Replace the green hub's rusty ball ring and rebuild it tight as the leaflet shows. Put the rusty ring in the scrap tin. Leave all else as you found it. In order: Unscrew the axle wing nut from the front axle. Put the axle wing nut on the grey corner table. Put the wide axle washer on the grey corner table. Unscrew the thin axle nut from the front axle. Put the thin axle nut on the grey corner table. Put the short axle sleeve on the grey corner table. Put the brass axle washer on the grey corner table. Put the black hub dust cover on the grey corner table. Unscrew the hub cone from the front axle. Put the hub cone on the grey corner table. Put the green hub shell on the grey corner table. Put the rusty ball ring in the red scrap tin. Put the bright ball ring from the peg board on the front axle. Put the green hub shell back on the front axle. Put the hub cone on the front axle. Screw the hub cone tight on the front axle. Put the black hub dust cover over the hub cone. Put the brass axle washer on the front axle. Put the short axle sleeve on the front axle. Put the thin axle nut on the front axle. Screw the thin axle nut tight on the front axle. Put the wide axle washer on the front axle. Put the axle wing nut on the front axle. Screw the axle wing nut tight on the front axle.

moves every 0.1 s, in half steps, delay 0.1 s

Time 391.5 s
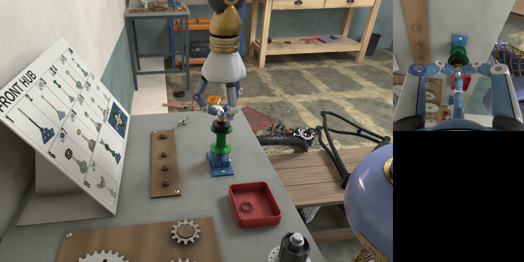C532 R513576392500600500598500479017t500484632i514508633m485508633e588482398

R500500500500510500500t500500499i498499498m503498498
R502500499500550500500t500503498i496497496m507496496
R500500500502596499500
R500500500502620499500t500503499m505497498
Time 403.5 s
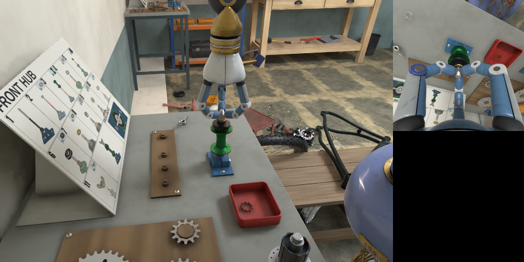C532 R513577391500600500486500401014t500486632i512507632m487509632e585476384

R499500503500618500500
R499498503500618500500e494496481
R499498503500618500500
R499500503500618500500
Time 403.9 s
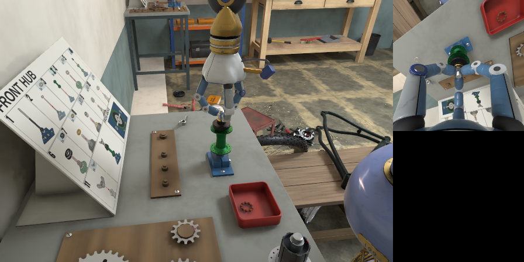C532 R513577391500600500416500445014t500486632i513507632m487509632e583474379

R500500504500620500500
R502500504500620500500
R502500504500620500500
R502500504500618500500
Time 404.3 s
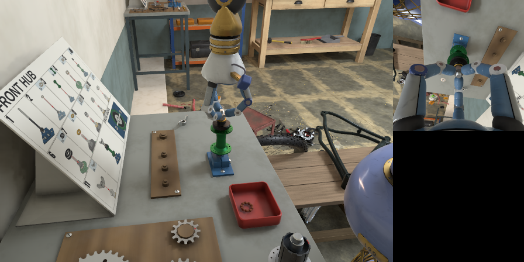C532 R513577391500600500404500528013t500486632i513507633m487508632e582473374

R502500504500618500500e496498491
R502500504500616500500
R502500504500618500500
R501500502500618500500
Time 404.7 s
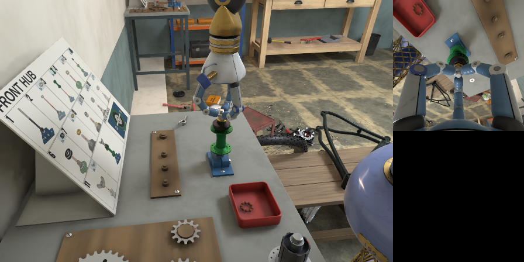C532 R513577391500600500457500590013t500485632i513507632m488507632e580473371

R501500502500618500500
R501500502500618500500
R501500502500610500500t500505497i493498496m505497497
R501500502502568499500t500502499i498499499m502499499
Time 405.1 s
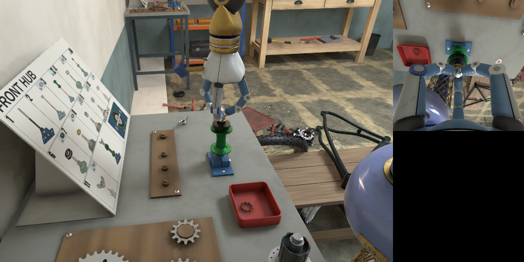C532 R513577391500600499540501592013t500485632i512507632m487507632e579473368

R501500502502514499500t500499500i501500500m500501500
R501502502500452500500i502501500m499501500
R501502502500402500500t500498500i503501500m498501500e508502519
R501502502500380500500t500497500i503502500m497502500
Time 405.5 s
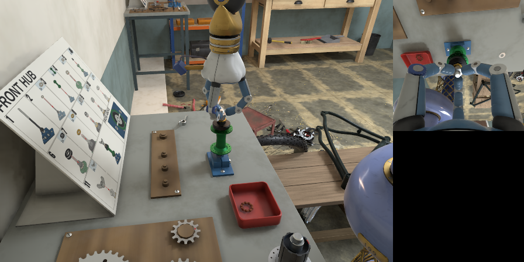C532 R513577392500600500537500593016t500483633i513507632m486507632e579472367

R501500502500376500500t500495500i506503500m495503500
R500500500499378498500t500496499i505503500m496503500
R499500498499378498500i503502500
R500502500500378500500
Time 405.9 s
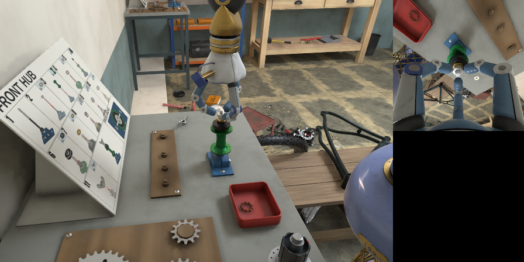C532 R513577392500600500451500587027t500478632i519510632m482510632e580473370

R502500499500378500500t500505500i498499500m502499500e509502522
R500500500500374500500t500506501i496498501m504498501
R500500500499386498500
R499500498499426498500t500504500i496498500m504498500
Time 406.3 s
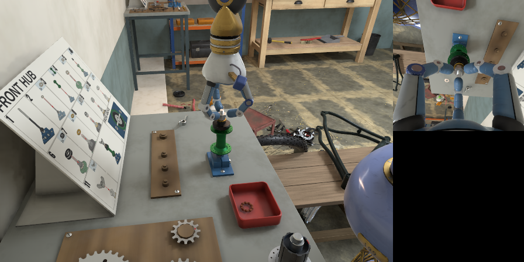C532 R513577392500600500402500517022t500482633i517509633m483510633e582473374

R500500500500470500500t500504500i499500500m505497500
Rt500504500
Rt500499500m504497500
R500500500500506500500t500501498i496497497m503498497
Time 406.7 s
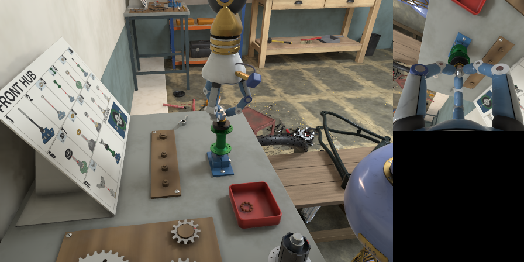C532 R513577392500600500400500495016t500485633i516510633m487508633e582473376

R500500500500532500500t500506495i490494493m508495493
R500500500500560500500t500510493i486492490m511493490
R500498500500574500500i486492491m512493491
R500498500500576500500t500508495i487493492m511493492
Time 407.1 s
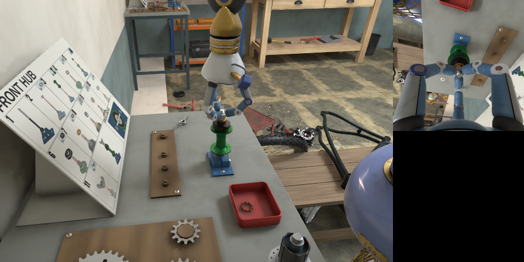C532 R513577392500600500403500522014t500485632i515508632m489507632e582473375

R500500500500578500500
R500500500500574500500t500510494i485493490m512492490
R500500500500562500500t500511493i482493488m513490488
R498500501500544500500t500513491i480493486m514488486
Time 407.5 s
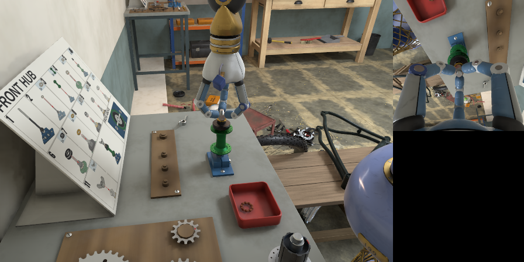C532 R513577392500600500428500569015t500485633i517506633m490509633e581473372

R497502499500526500500i478494485
Ri478495485m513487486
R498502501i478496485m513486486
hold
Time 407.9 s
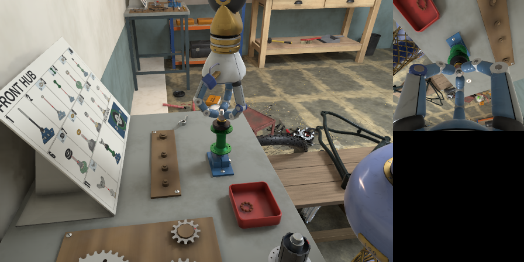C532 R513577392500600500439500579016t500484633i518504633m490510632e580473371

Rt500510493i484494489m511490490
Rt500504498i493499497m504496497
Rt500499500i501500500m499500500
Rt500499500i501501500m499501500
Rt500498500i502502500m498501500
Rt500497500i503502500m497502500
Rt500494500i504504500m494503500
Rt500493499i503505499m492502500
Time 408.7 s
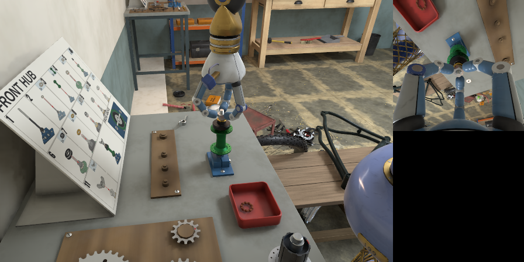C532 R513577392500600500439500579022t500481633i520506633m487511632e580473371

Rt500495499i501504499
Rt500499500i499503500
R500494500m498499500
R500470500t500501500i499501500
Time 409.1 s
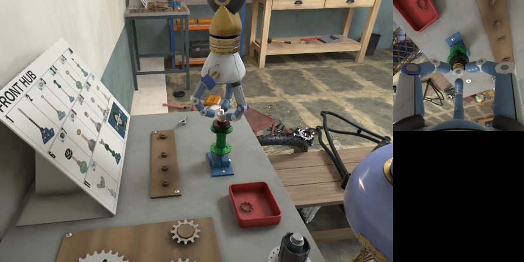C532 R513577392500600500439500579032t500476633i521511633m480513632e580473371

R500444504500494500500t500498500i502502500m497501500
R504442524500464500500t500497500
R505456550500428500500e517500519
R506480567500406500500e508506536
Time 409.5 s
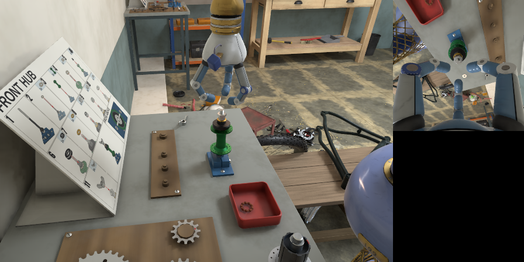C532 R514567395500600500427500568035t500474633i522513633m478513632e583471370

R508498572500400500500e502512542
R508506568500398500500
R507506564502398499500
R506506562502396499500
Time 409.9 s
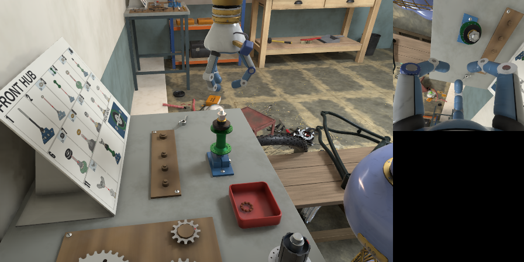C532 R515566409500600499400500503037t500473633i523513633m477513633e584473378

R506508558502398499500
R506508558500398500500
R506508556500398500500e507520549
R505514554502398499500e508524551
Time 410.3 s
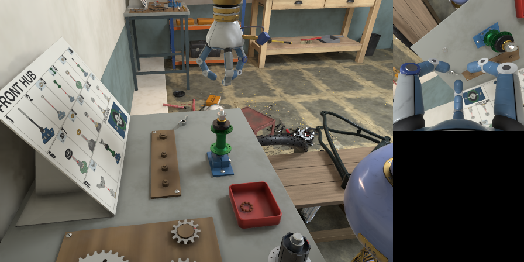C532 R516568422500600499424500435037t500473633i523513633m477513633e584477386

R507520553502398499500
R506530547500398500500
R504540542500398500500
R502550532500398500500
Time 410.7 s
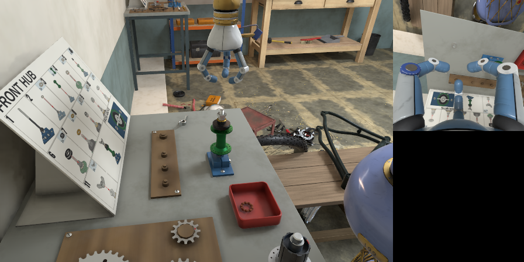C532 R517573432500600499488499401037t500473633i523513633m477513633e586482397

R502558521500398500500
R503568512500398500500
R502576504501402502500
R500586500501416502500e501544545
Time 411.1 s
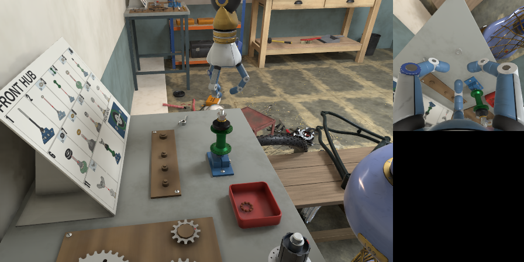C532 R517585437501600499557499418037t500473633i523513633m477513633e586490406

R500590500500434500500e496548543
R499580498500462500500e491540532
R499562498e490528517
R502538499
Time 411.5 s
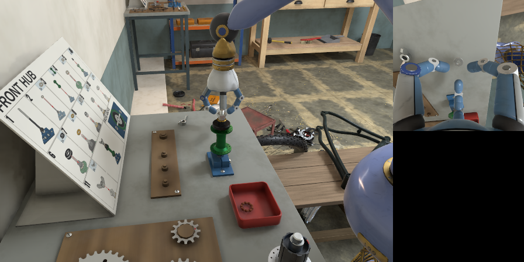C532 R517603437501600499584499446037t500473633i523513633m477513633e585499415

R502518499
hold
R500502500
hold
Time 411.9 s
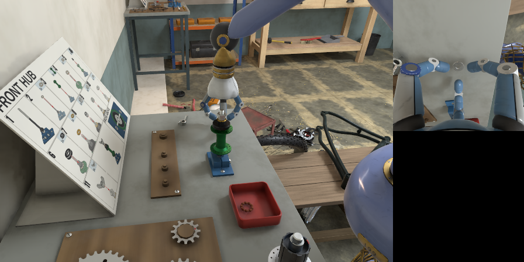C532 R517607437500600500584500446037t500473633i523513633m477513633e584502416

hold
R501512497
R500524496
R499526498
R499518498
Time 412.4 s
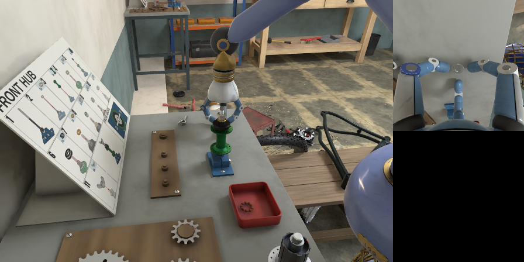C532 R517610436500600500584500446037t500473633i523513633m477513633e583503417

R500508500
hold
hold
Rt500507500i495498500m504497500
hold
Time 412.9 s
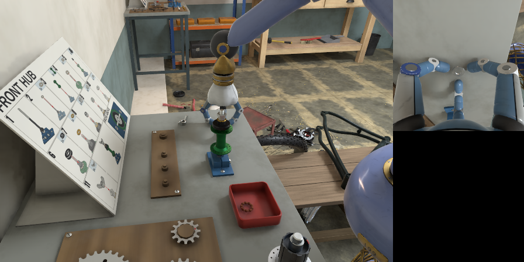C532 R517612436500600500584500446037t500474633i523513633m477513633e582504417

Ri495498500m504497500
Rt500503500i495497500m504498500
Rt500502500i496497500m504498500
Rt500503500i496497500m504498500
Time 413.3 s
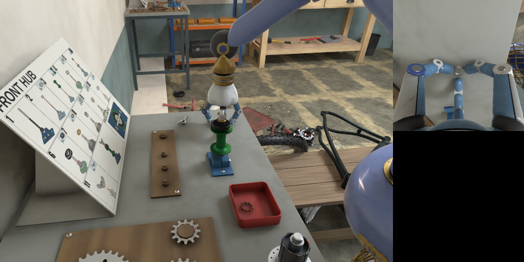C532 R517611436500600500584500446023t500481633i517510633m482510633e582504417

Rt500503500i495497500m504498500
Rt500504500i495497500m504498500
Rt500500499i498499499m501499499
R500502500t500502497i496498496m504498496
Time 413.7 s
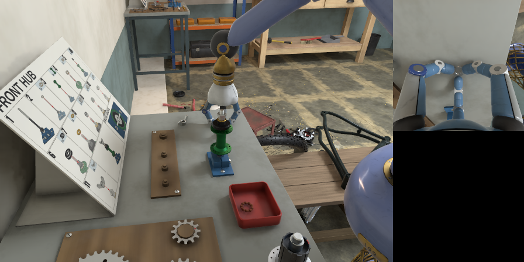C532 R517611436500600500584500446018t500483634i514508634m485509634e582504417

Rt500503497i495497495m505497496
Ri495497496m505498497
hold
hold
R500490500
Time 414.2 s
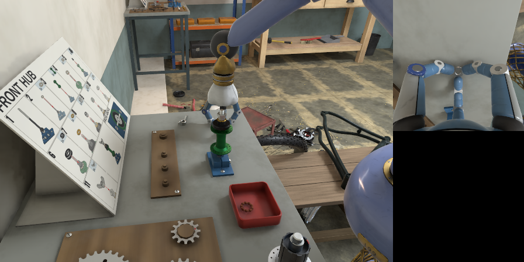C532 R517612436500600500584500446018t500482632i514508633m484508632e582504417

R500480500
R500466500
R499452498
R499428498500498500500
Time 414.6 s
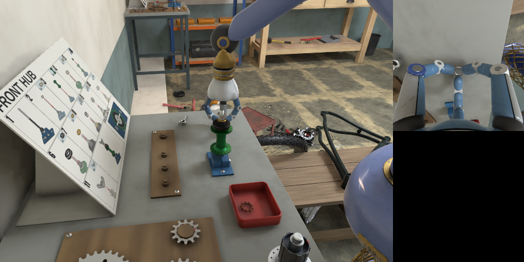C532 R517607436500600500584500446018t500482632i514508633m484508633e583502416

R500400500
R500380500500496500500
R498370496500494500500
R496376476499492498500e522458465
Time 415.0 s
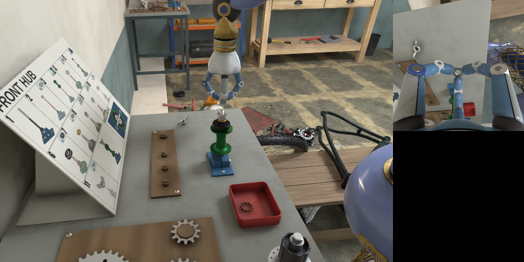C532 R517585436499600501585501448018t500482632i514508633m484508633e588493411

R493388447497490499500
R490420411497490499500
R486456382499492498500
R484478366499492498500
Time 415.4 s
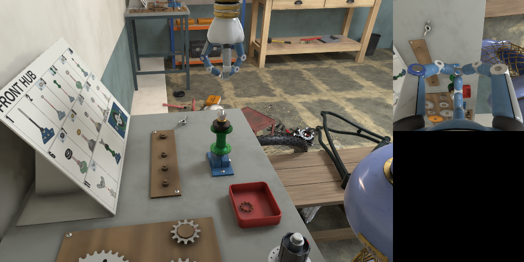C532 R516565423499600501589501454018t500482632i514508633m484508633e592484402

R486490365497492499500
R488506382497494499500
R491520404498496501500
R494528442498496501500
